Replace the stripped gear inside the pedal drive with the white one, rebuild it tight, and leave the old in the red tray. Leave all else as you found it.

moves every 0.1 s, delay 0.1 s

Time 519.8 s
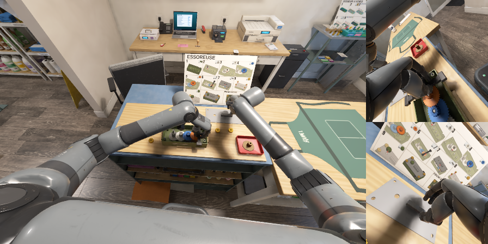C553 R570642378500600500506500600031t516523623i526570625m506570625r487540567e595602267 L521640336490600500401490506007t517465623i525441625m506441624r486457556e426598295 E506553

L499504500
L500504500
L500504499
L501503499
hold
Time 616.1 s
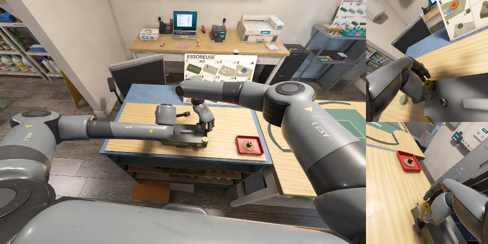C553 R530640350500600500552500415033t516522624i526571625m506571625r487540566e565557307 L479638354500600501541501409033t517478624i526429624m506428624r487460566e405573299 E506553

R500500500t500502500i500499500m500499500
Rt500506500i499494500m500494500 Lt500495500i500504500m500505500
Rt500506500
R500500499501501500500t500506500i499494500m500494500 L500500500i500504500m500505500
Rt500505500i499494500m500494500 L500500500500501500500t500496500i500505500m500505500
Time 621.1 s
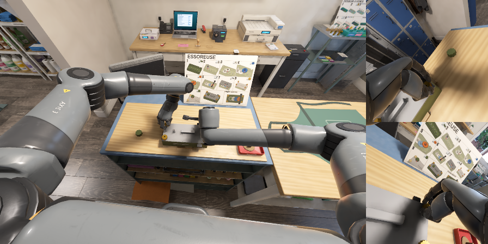C553 R529640349499600500533500595013t520531623i525558624m506564625r486543556e602571287 L479638354500600500546500589014t518470623i525442623m506437625r486457556e437555318 E506553

R503499499500515499500 L503500497500515500500
R503500499500520499500 L503499497500520500500
R504500499500521500500 L503500497500520500500
R503500498499514500500 L503500497500513500500
R503500498i500497499 Lt495483494i500502499
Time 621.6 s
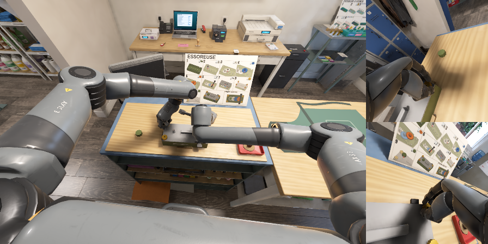C553 R529640349499600500558500581014t516530623i524557624m506565625r486543556e597575289 L479639354500600500569500572014t519470623i525441623m506437624r486457556e438554318 E506553

hold
hold
R501499499500500500500 L501499499500500500500
hold
hold
hold
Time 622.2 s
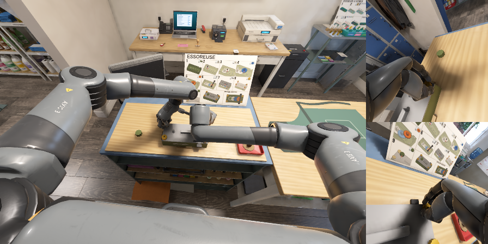C553 R528640350499600500560500580014t516531623i524557624m506565625r486543556e595575290 L479638354499600500571500571014t519469623i525441623m506436624r486457556e439554318 E506553

R500500499500500500500 L500499499500500500500
hold
R501499499 Lt494484494m500512495
hold
R500500499500500500500 L500499499500500500500
hold
R500499499
Rt504520494i500498499m500485493
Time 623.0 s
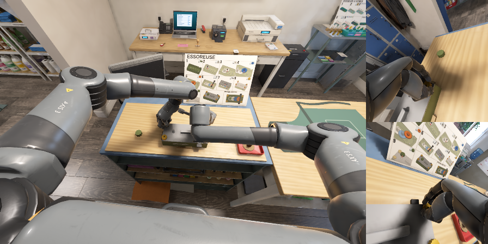C553 R528640350499600500559500581014t516531623i524557624m506565625r486543556e595576290 L478639354499600500570501572014t517469623i525441623m506436625r486457556e438554318 E506553

Rt504517495i500499499m500487494 Lt495486496i500502500m500511496
R502499499t502507498i500499500m500494498 L501499498t498494498i500501500m500505498
R503500498499501499500t500499500i500500501m500500501 L501499496500501499500t500501500i500499500m500499500
R503500498t500499500i500501500m500501500 L502500496t500501500
R503499498500502500500t500499500i500502500m500502500 L502499497t499501500i500498500m500498500
R503495498t500499499i500502499m500502499 L502492497t499501500i500497500m500497500
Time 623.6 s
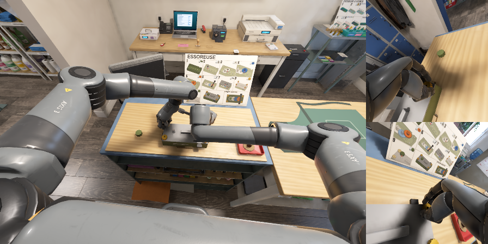C553 R529640349500600500560500580018t516528624i525559624m506566626r486543556e596575290 L479639354500600500570500571018t519472623i525440623m506435625r486457556e438554318 E506553

R502489498t500496500i500505500m500504500r500500501 L501484498t499503499i501495500m500495500r500500501
R503482498t500492499i501512500m500507499r500499505 L494478498501497500500t498509499i501488501m500490500r500501505
R504477499t501493500m500505499r500497506 L486476498501492500500t499509500i501488501
R512480500t501496500r500497507 L472487497500485500500t499506501r500501505
R523487499r500498506e520487490 L461503496499479500500r500501505e468496491
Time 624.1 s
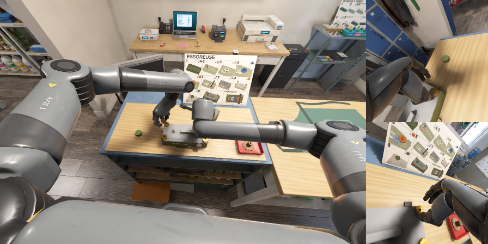C553 R531631349499600500561500580035t516521623i526571624m506573625r487541561e597573290 L475629353500600501564499577038t517481623i526428624m506425625r487458560e432550318 E506553

R532495498e525486485 L456514494499476500500i500498500r500501505e468500488
R536501497500499500500 L456517494500475500500r500501504e466503486
R535504497r500500501 L457518494500475500500e470504486
R530503498 L459518495500477500500
R522503498 L466515496500482500500
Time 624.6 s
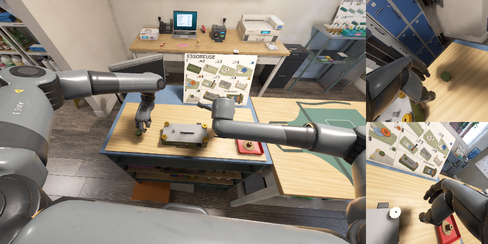C553 R548630348499600500560500580036t517521623i526573624m506573624r487540566e610567281 L451637350500600501523499597041t517482624i526425624m506424625r487459566e415550312 E506553

R515504498 L476511497500487500500
R509502500 L487505499500493500500
hold
hold
L500500500500500500500
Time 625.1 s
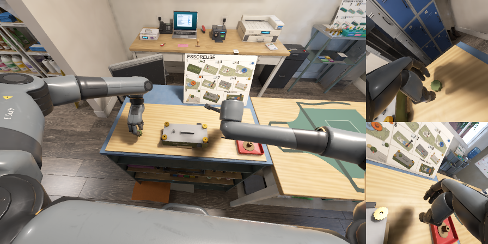C553 R554632348499600500560501580036t517521623i526573624m506573624r487540566e614566277 L442641349500600501507500600041t517482624i526425624m506424625r487459566e408552307 E506553

hold
L498503499
L496507497
L495513496
L495519497
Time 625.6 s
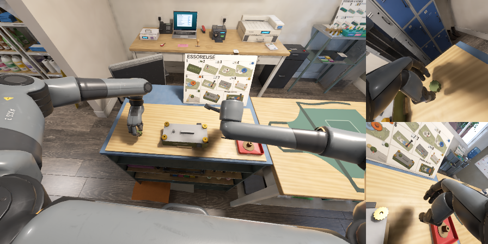C553 R554632348499600500560500580036t517521623i526573624m506573624r487540566e614566277 L441643348500600500507500600041t517482624i526425624m506424625r487459566e408552307 E506553

L497520498
L499516499
L500509500
hold
hold
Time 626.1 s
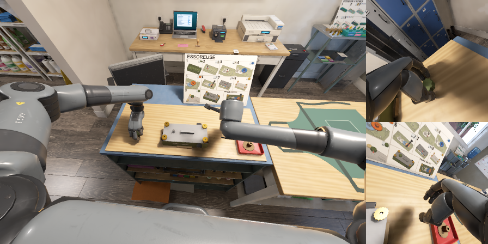C553 R554632348499600500560500580036t517521623i526573624m506573624r487540566e614566277 L439652348500600500507500600041t517482624i526425624m506424625r487459566e409557307 E506553

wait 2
L500500500t500494500i500504501m500505500
L500500499500499500500
Lt500494500i500505500m500505500
Lt500495500i499507500m500505500
Lt500495500i499507500m500505500
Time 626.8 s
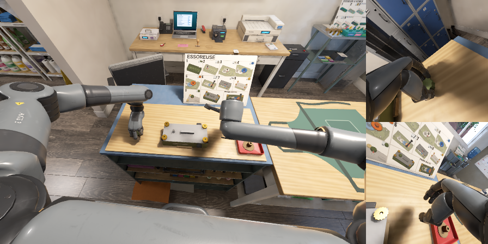C553 R554632348499600500560501580036t517521623i526573624m506573624r487540566e614566277 L439651347500600500506500600031t517477624i526428625m506429625r487459566e409557307 E506553

Lt500495500m500505500
Lt500496499i500502499m500501499
Lt501490497i500504498m500503498r500500498
Lt501484495i499507497m500506497r500500497
Lt502484496i499508498m500507498
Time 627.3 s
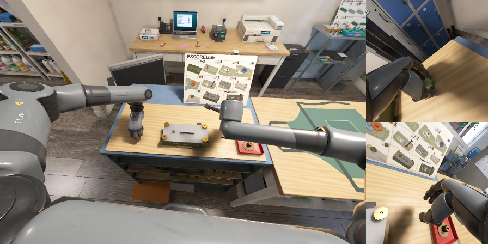C553 R554631348499600500560500580036t517521623i526573624m506573624r487540566e614566277 L439651347500600500506500600026t517474624i525433625m506431624r487459566e409557307 E506553

Lt501485496i499509498m500508498r500500497
L500498500r500500497
L502490500500501500500e499492500
L505482499r500500497e498488501
L518478498e501487502
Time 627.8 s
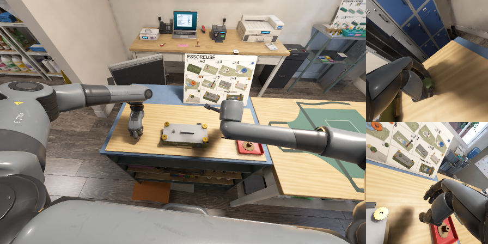C553 R554632348499600500560500580036t517521623i526573624m506573624r487540566e614566277 L440650347500600500506500600024t517473623i525433625m506432625r487459561e409556307 E506553

L533477496
L542478496499500500500r500499498
L547481495
L549482495e521495512
L549482496t502485496r500499499e523495512
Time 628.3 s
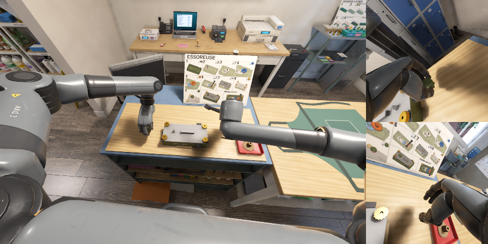C553 R554632348499600500560500580036t517521623i526573624m506573624r487540566e614566277 L458638346500600500507500600024t517473623i525433625m506432625r487459558e413552310 E506553

L547484496e524497511
L544485496
L539489496
L533494497
L521504498
